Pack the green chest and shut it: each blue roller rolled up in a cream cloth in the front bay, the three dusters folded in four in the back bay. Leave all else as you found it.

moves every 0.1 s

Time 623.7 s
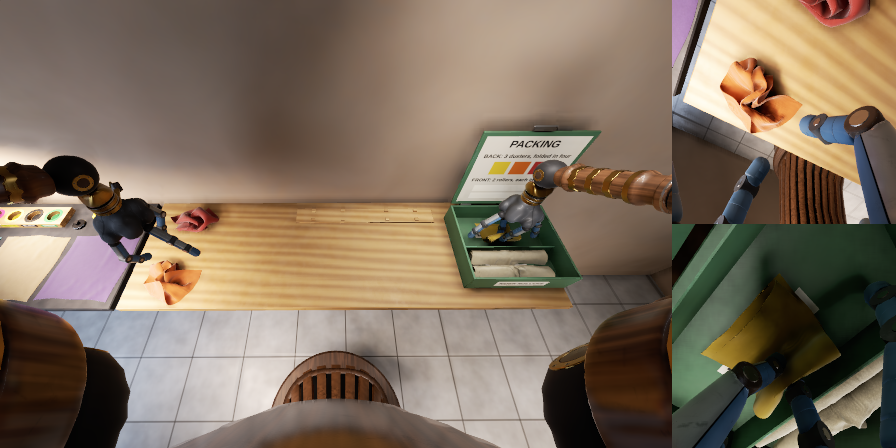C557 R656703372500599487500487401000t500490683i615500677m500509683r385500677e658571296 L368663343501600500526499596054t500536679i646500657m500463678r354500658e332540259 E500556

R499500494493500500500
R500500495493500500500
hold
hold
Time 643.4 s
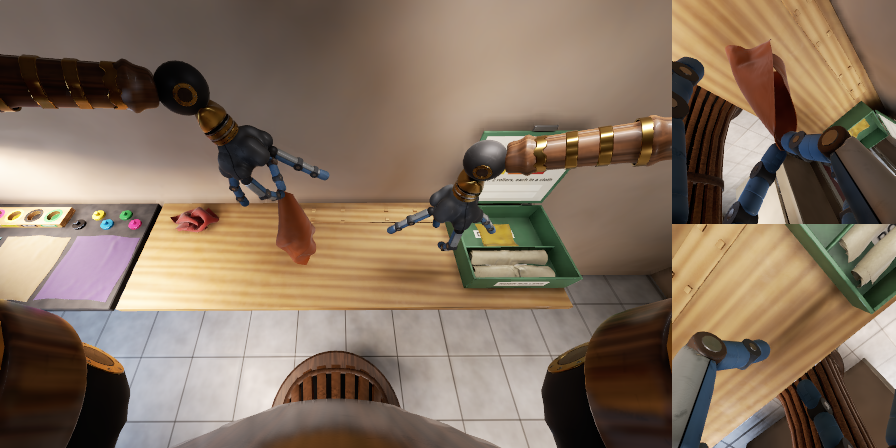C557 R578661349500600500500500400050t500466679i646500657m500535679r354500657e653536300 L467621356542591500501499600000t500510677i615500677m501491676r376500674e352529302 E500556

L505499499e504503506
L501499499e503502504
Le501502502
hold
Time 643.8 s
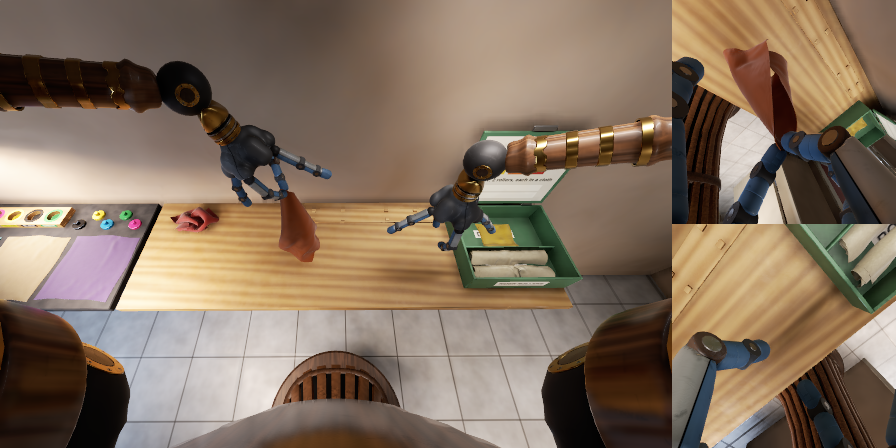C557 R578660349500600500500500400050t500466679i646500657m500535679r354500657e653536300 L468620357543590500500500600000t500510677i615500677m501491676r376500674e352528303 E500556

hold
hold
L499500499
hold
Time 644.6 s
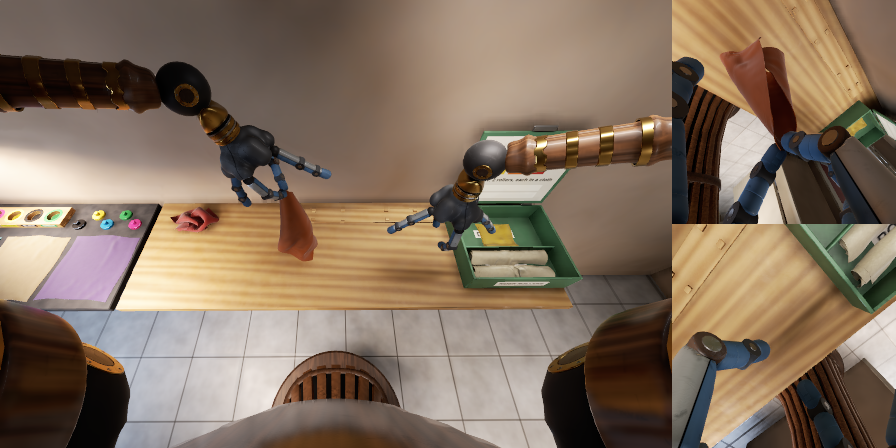C557 R578660349500600500500500400050t500466679i646500657m500535679r354500657e653536300 L468620357543590500500500600000t500510677i615500677m501491676r376500674e352529303 E500556

hold
L500500499
hold
L500499499
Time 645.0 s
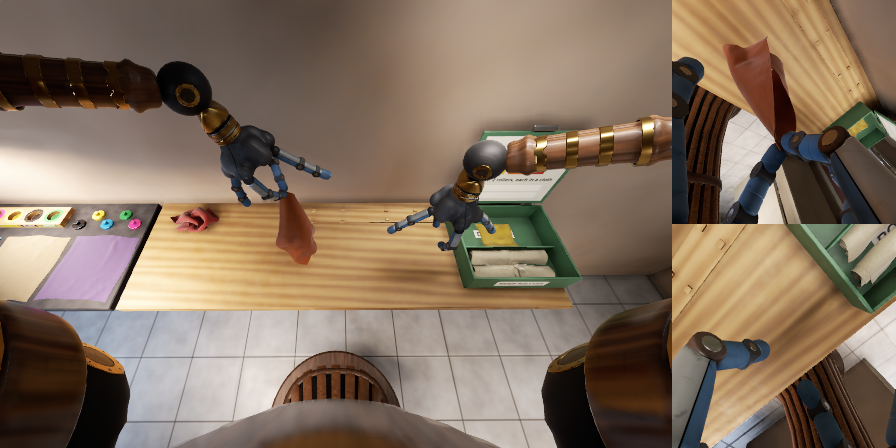C557 R578660349500600500500500400050t500466679i646500657m500535679r354500657e653536300 L468621357542591500500500600000t500510677i615500677m501491676r376500674e352528303 E500556

hold
hold
hold
hold
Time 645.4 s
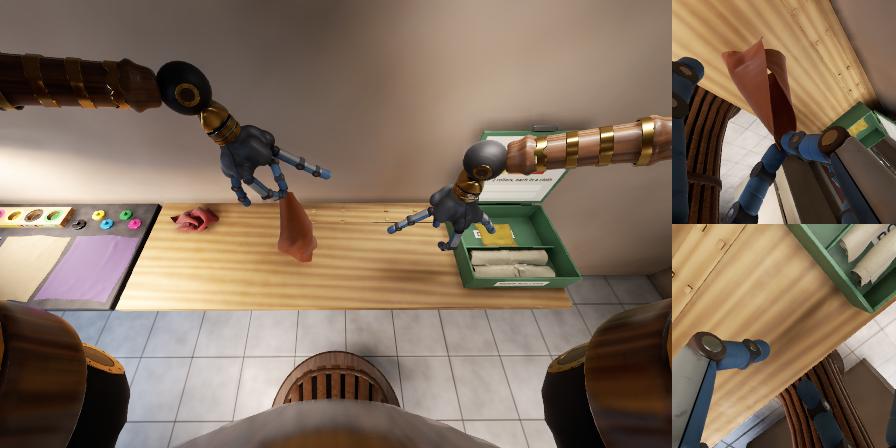C557 R578660349500600500500500400050t500466679i646500657m500535679r354500657e653536300 L468620357542591500500500600000t500510677i615500677m501491676r376500674e352528303 E500556

hold
hold
hold
hold
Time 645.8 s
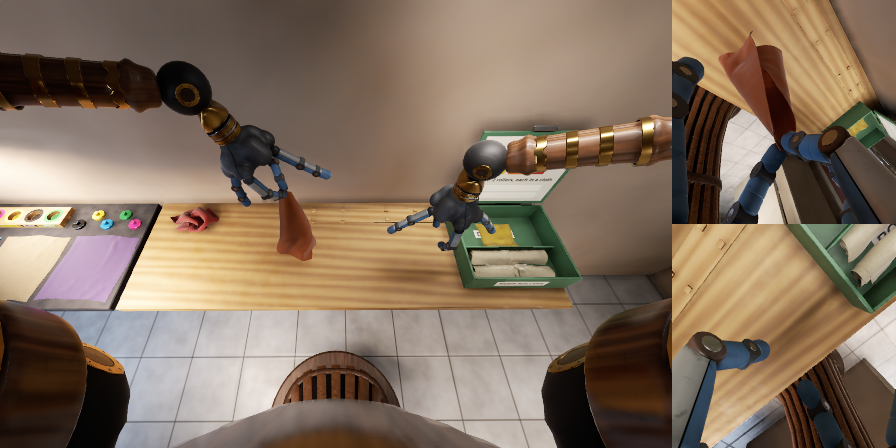C557 R578660349500600500500500400050t500466679i646500657m500535679r354500657e653536300 L468620357542591500500500600000t500510677i615500677m501491676r376500674e352528303 E500556

hold
hold
hold
hold
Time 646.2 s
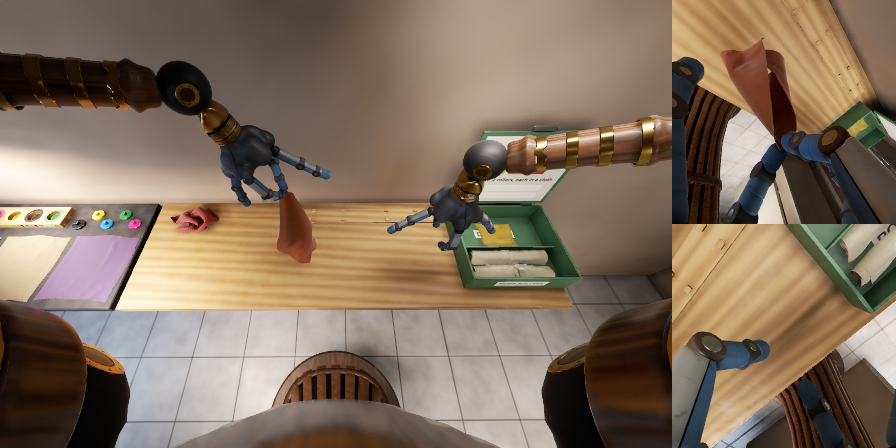C557 R578660349500600500500500400050t500466679i646500657m500535679r354500657e653536300 L468620357542591500500500600000t500510677i615500677m501491676r376500674e352528303 E500556

hold
hold
hold
hold
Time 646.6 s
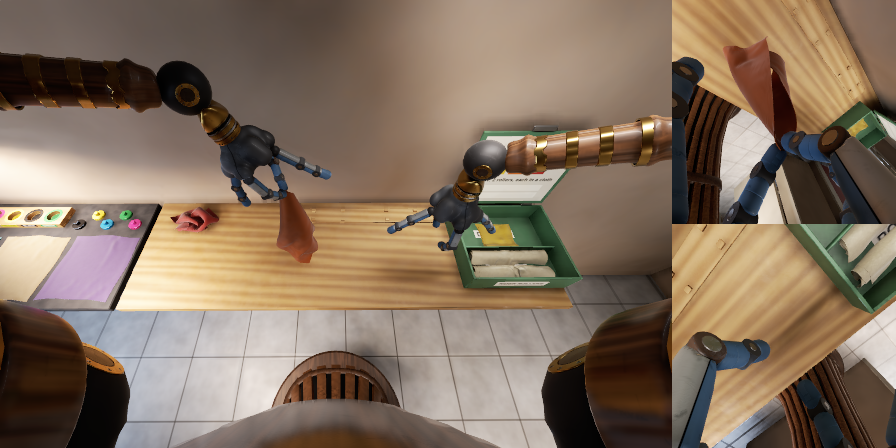C557 R578660349500600500500500400050t500466679i646500657m500535679r354500657e653536300 L468620357542591500500500600000t500510677i615500677m501491676r376500674e352528303 E500556

hold
hold
hold
hold
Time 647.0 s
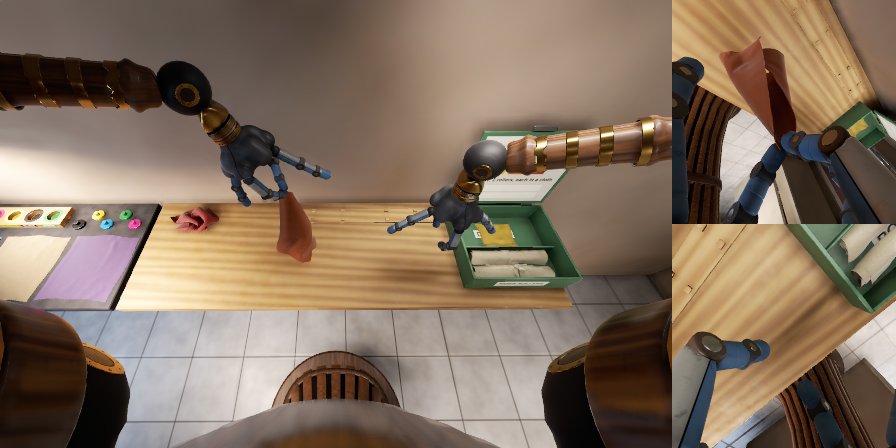C557 R578660349500600500500500400050t500466679i646500657m500535679r354500657e653536300 L468620357542591500500500600000t500510677i615500677m501491676r376500674e352528303 E500556

hold
hold
hold
hold
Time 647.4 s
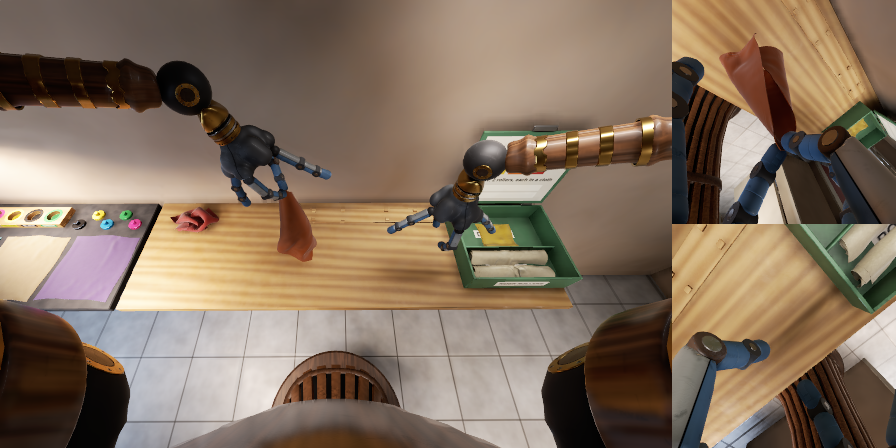C557 R578660349500600500500500400050t500466679i646500657m500535679r354500657e653536300 L468620357542591500500500600000t500510677i615500677m501491676r376500674e352528303 E500556

R494500500501500505500 L500499498501502500500
R487500501501500511500 L500498498502504500500
R482499502500500513500 L500496498502504500500
R478499503500500513500 L500496498502504500500
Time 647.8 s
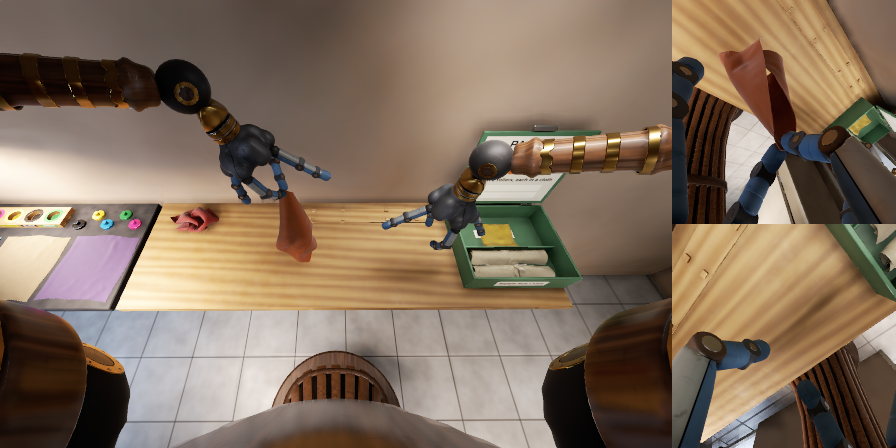C557 R571660350485599500500500400050t500466679i646500657m500535679r354500657e656541296 L468620357542591500506497600000t500510677i615500677m501491676r376500674e352528303 E500556

R475500504500500513500 L500496497502504500500
R472500505500500513500 L499496497502504500500
R472499505500500513500 L499495498502504500500
R472500504500501514500 L500495498502504500500
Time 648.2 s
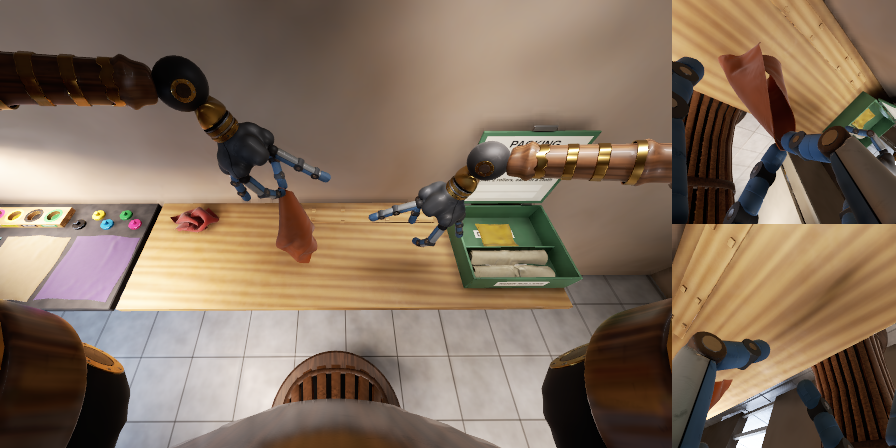C557 R559660352467594500500499400050t500466679i646500657m500535679r354500657e659551295 L468618356542591500512494599000t500510677i615500677m501491676r376500674e351529302 E500556

R474500503501501514500 L500496497501504500500
R475500503501500513500 L500496497502505500500
R476500503500500513500 L500496497502505500500
R476501503500500512500 L500496497502505500500
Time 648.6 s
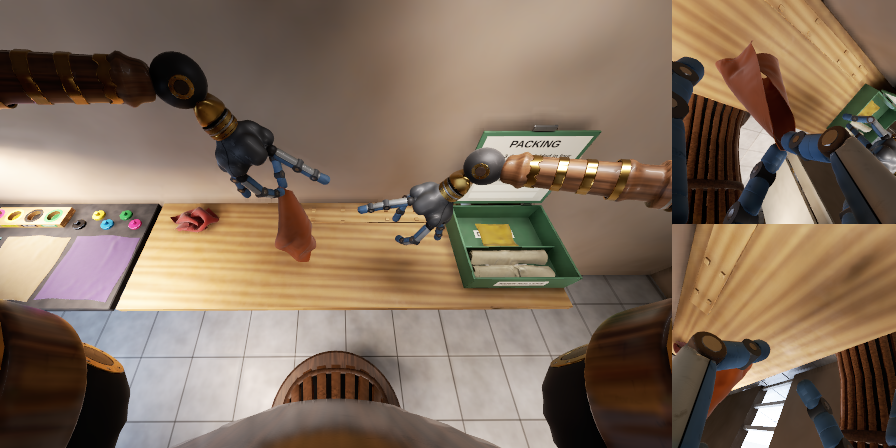C557 R547661354449586500500499400050t500466679i646500657m500535679r354500657e660564293 L468616355542591500519492598000t500510677i615500677m501491676r376500674e351529302 E500556

R476501504501500512500 L500496498502505499500
R475502504501500513500 L499496498502505499500
R476503503500500513500 L499496498503505500500
R477503503500501512500 L500496497503505500500
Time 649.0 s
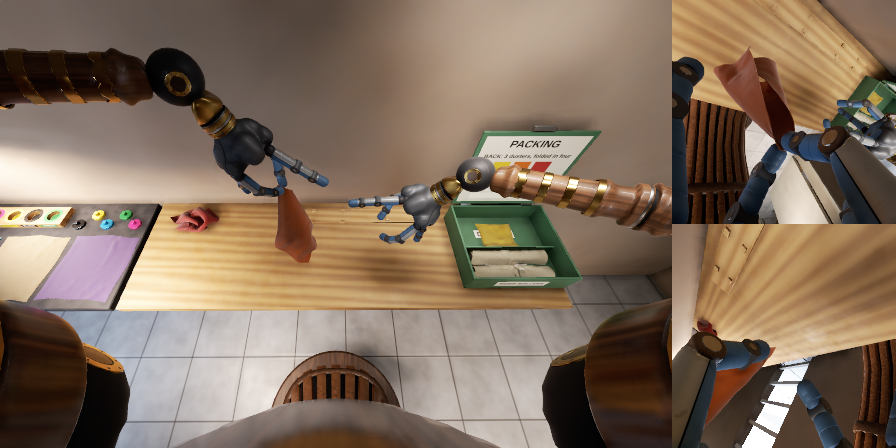C557 R536661357434575500500500400050t500466679i646500657m500535679r354500657e660578291 L468615355543590500526488596000t500510677i615500677m501491676r376500674e350530301 E500556

R477502503500501512500 L500496497502505500500
R478503503500500512500 L500496498502505500500
R481503503501500513500 L500496498503505500500
R483503502501500513500 L499497498503505500500
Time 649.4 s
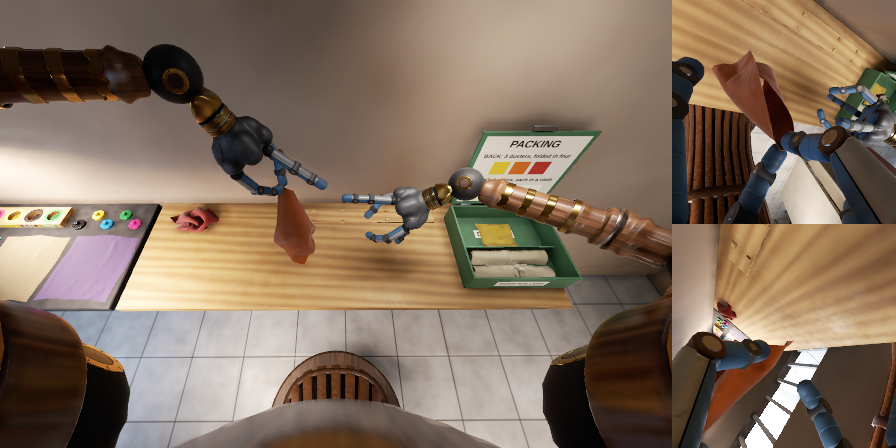C557 R527662358421561500500500400050t500466679i646500657m500535679r354500657e657595288 L468613354543590500534484593000t500510677i615500677m500491676r376500674e350531301 E500556

R486502501500500512500 L499498498502505500500
R490502501500501511500 L500498498502505500500
R495501500500501507500
hold
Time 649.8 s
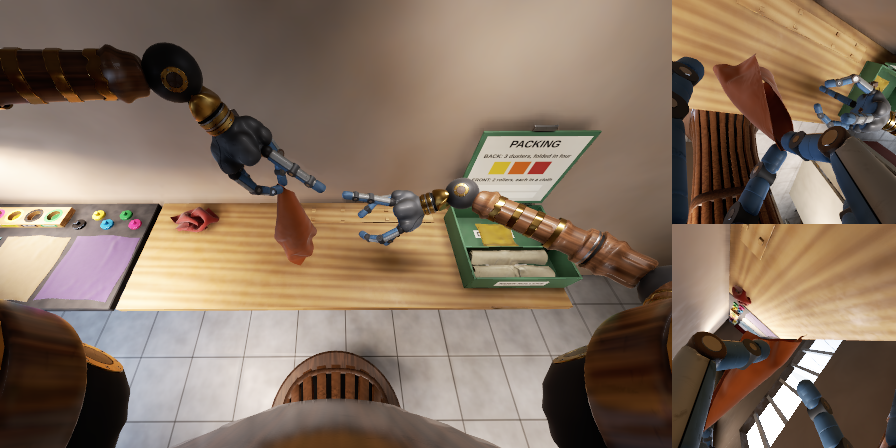C557 R523663359414550501499500400050t500466679i646500657m500535679r354500657e654609283 L468613354543590500539482590000t500510677i615500677m500491676r376500674e349532301 E500556

hold
hold
hold
hold
R499499498
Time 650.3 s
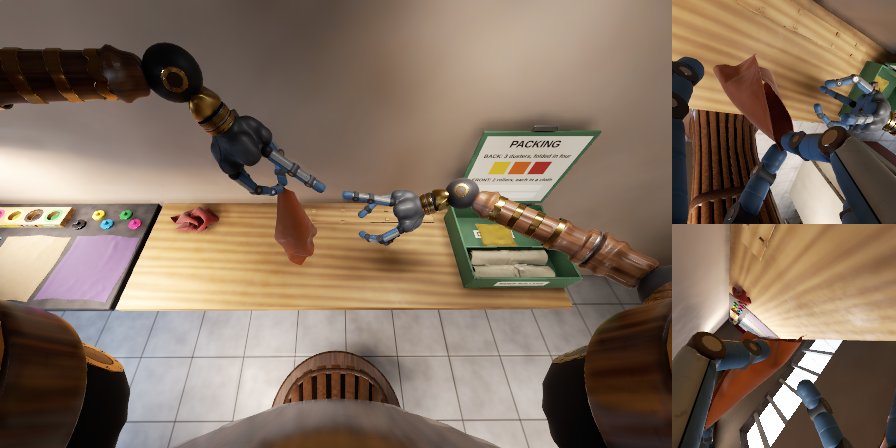C557 R523663359414550501499500400050t500466679i646500657m500535679r354500657e654609283 L468613354543590500539482590000t500510677i615500677m500491676r376500674e349532301 E500556

hold
hold
hold
hold
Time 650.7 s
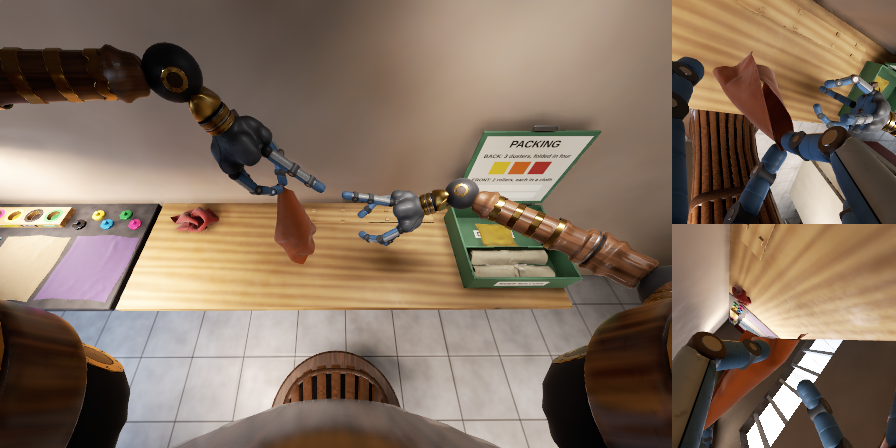C557 R523663359414550501499500400050t500466679i646500657m500535679r354500657e654609283 L468613354543590500539482590000t500510677i615500677m500491676r376500674e349532301 E500556

hold
hold
hold
hold
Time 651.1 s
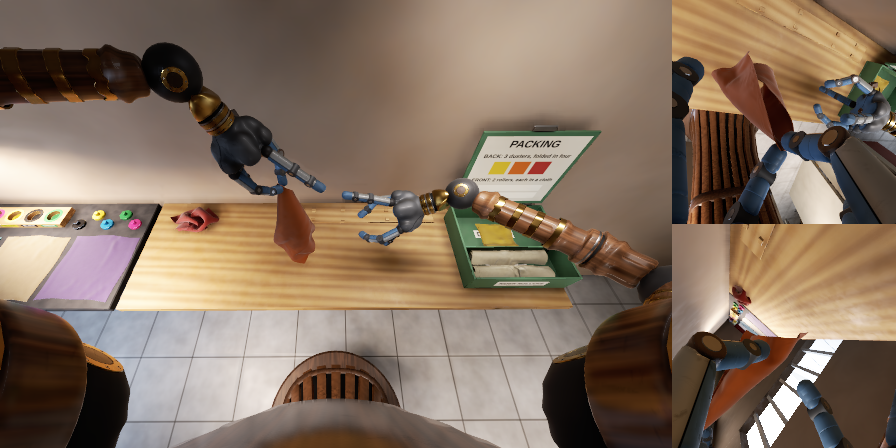C557 R523663359414550501499500400050t500466679i646500657m500535679r354500657e654609283 L468613354543590500539482590000t500510677i615500677m500491676r376500674e349532301 E500556

hold
hold
R498500499m500499500 L500499498501505502500
Rt500501500 L500499497502509504500
R497499498t500504498i499500502m500495498r502500502 L500499496503510505500
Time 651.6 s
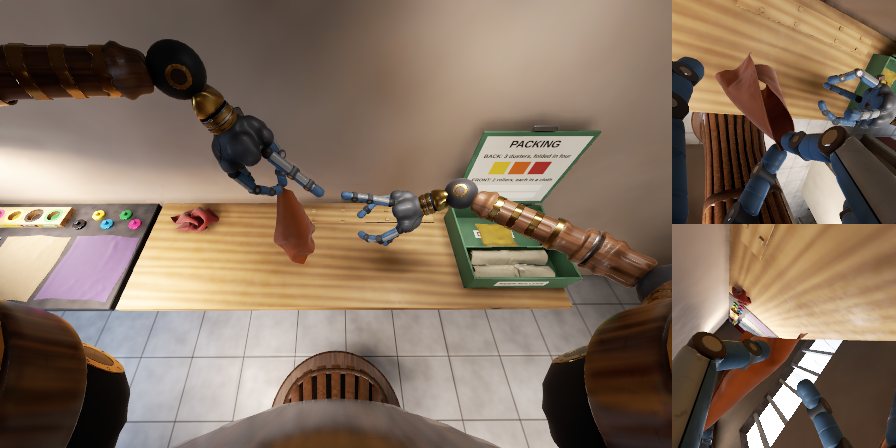C557 R522663359414551501499500400048t500466679i646500657m500534679r354500657e653609283 L467613354539592498547482586000t500510677i615500677m500491676r376500674e351531302 E500556

R497499498t500502500i501500500m500498500r500500501 L501499496503510504500
R497499498t500504499i499500501m500495498r502500501 L501499495502510504500
R496499498t500500501i500500499m500500501r500500499 L501499496502510505500
R496499498t500503499i499500501m500495498r501500500 L500499496502510505500
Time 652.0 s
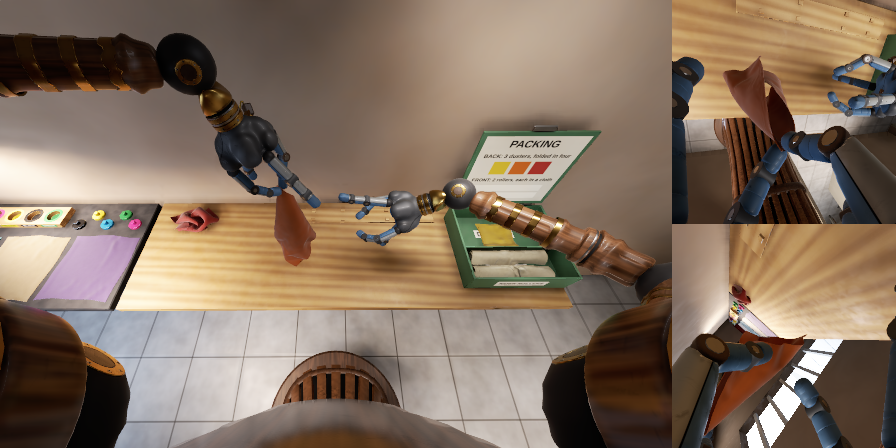C557 R521663359414551501499500400042t500469678i642500661m500531678r359500662e653608284 L468613352532595496561482577000t500510677i615500677m500491676r376500674e354529306 E500556

R496500499t500500501i503500497m500500501r496500496 L501499495502510504500
R496500499t500503499i503500497m500496499r496500496 L500499495502510504500
R496499498t500500501i503500497m500501502r494500495 L500499495503511505500
R496499498t500503499i503500498m500496499r495500496 L500500495503511505500
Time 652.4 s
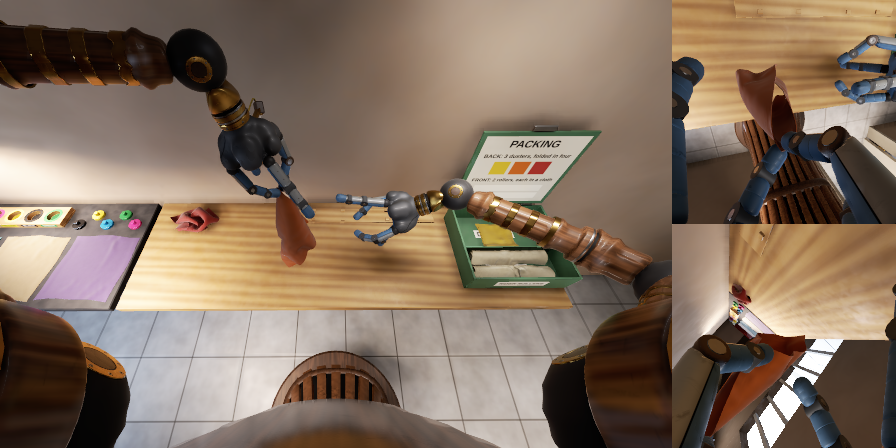C557 R519663358414550501499500400038t500471679i642500661m500529678r358500661e653608285 L467613351525597495574484566000t500510677i615500677m500491676r376500674e357527308 E500556

R496499498t500499501i504500496m500501501r495500495 L501500495502510504500
R496499498t500500501r497500497 L500499494502510504500
R497499498t500499501m500501501e496506501 L500499495502510505500
R497500498t500503498i500500501m500496498r500500501e496506501 L500499495502510505500
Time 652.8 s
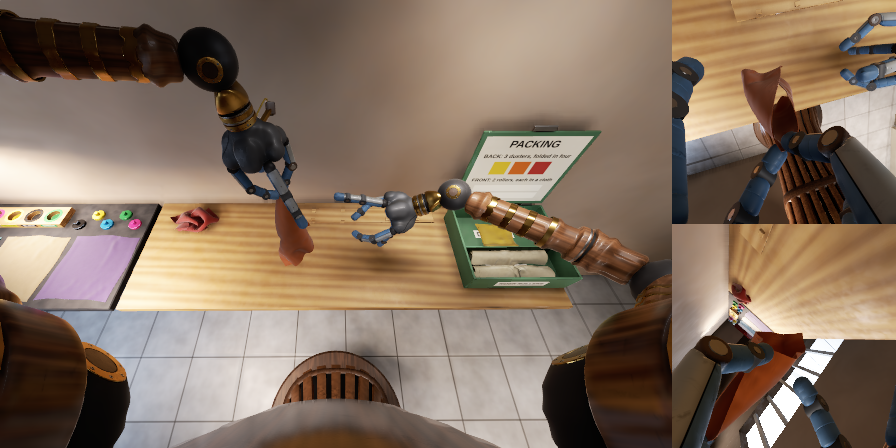C557 R517663358414550501499500400038t500471679i645500658m500529679r354500658e652609286 L467613349518598495584488553000t500509677i615500677m500491677r376500674e360525311 E500556

R497500498t500501500i501500500m500499500r499500500e497503503 L501499495502510504500
R496499499t500504498i499500501m500496498r502500502e498501504 L501499496503510504500
R496499499t500500501i500500499m500500501r500500499e497501504 L500500496503510505500
R497499498t500503499i499500500m500496499r501500500e498501503 L500499496502510505500e506509512
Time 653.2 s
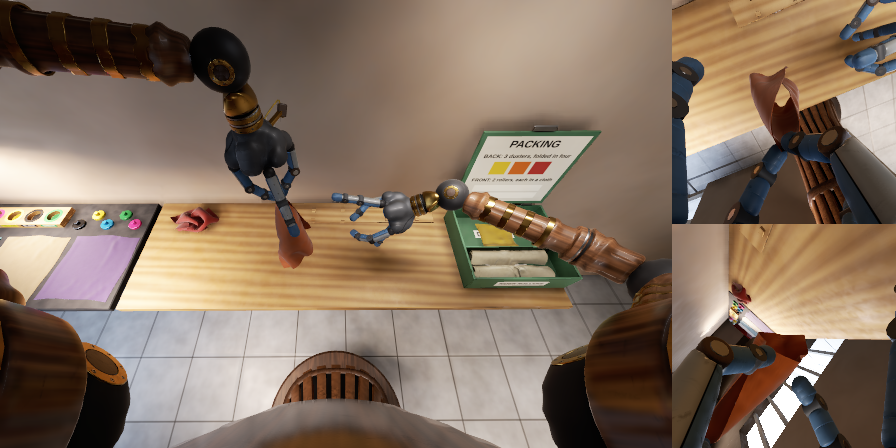C557 R516663358414550501499500400033t500474678i642500661m500526678r356500659e651610286 L467613348510599496592492539000t500509677i615500677m500491676r376500674e364522314 E500556

R498500498t500506497i499500501m500490496r504500504e498501503 L500499496502510504500e503520513
R498500499t500501500i505500496m500499500r498500499e498501503 L500500497502510504500e504514511
R498499499t500504499i503500497m500495498r503500503e498501503 L500500497502510504500
R498499499t500497502i505500495m500505503r498500498e498501503 L501499497503510505500
